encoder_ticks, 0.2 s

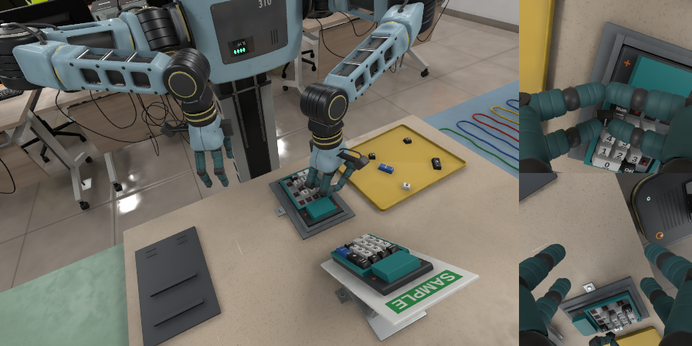R joints 117 63 -117 130 -83 81 89, 368 -216 134, 0 0 -100, -90 43 0, 70, tips 19 -43 131, 19 43 131, -19 43 131, -19 -43 131. L joints 91 14 -106 89 -99 76 4, 484 14 46, 15 6 -99, 29 -96 -2, 0, tips 19 6 109, 19 -7 109, -19 -10 110, -19 10 110. Torso joints 700. Base. Camera 817 -248 543, -67 18 -72, 39 91 -13
3380,2770,715,3528,1108,2965,3055,70,19,-43,131,19,43,131,-19,43,131,-19,-43,131,3081,2209,847,3062,923,2912,2096,0,19,6,109,19,-7,109,-19,-10,110,-19,10,110,700,0,0,2048

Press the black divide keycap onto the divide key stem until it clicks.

3380,2771,715,3528,1109,2964,3055,70,19,-44,131,19,43,131,-19,43,131,-19,-43,131,3071,2153,853,2999,926,2881,1928,0,19,5,109,19,-5,108,-19,-7,108,-19,7,108,700,0,0,2048
